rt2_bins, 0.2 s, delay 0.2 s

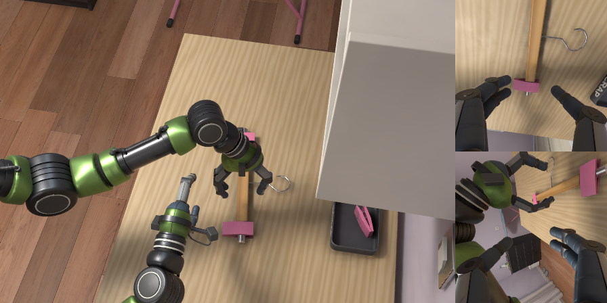R 559 -64 200, 71 54 -46, -35 -29 -89, 60, tips 0 -39 145, 12 38 147, -12 38 147. L 688 -85 108, -6 -8 -99, 74 -67 1, 64, tips 0 41 146, 12 -40 146, -12 -40 147. Base. Camera 206 -619 1308, 36 44 -82, 76 -65 -1

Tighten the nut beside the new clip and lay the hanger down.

0 128 128 128 128 128 128 134 128 128 128 128 128 128 128 128 128 128 128 128 128 128 128 124 128 128 128 128 128 128 128 128 128 128 128 128
